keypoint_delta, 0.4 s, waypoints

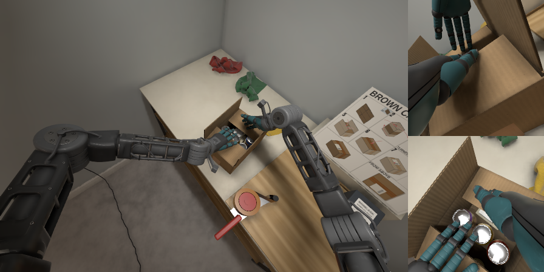R 153 621 349, -71 67 -23, 31 58 75, 30, tips 56 103 75, 27 144 97, 4 153 102, -16 139 103. L 74 693 298, 10 99 10, -67 14 -73, 30, tips 56 -104 75, 27 -144 97, 4 -154 102, -18 -145 97. Base. Head 10 62. Camera 1598, 0 88 47, 100 0 0

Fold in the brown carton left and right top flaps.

R500504500500500502497496495t501500500i500499500m500500500r496502499 L516504542513502514517491519t501501500i500500500m500500500r500500500 B500500500
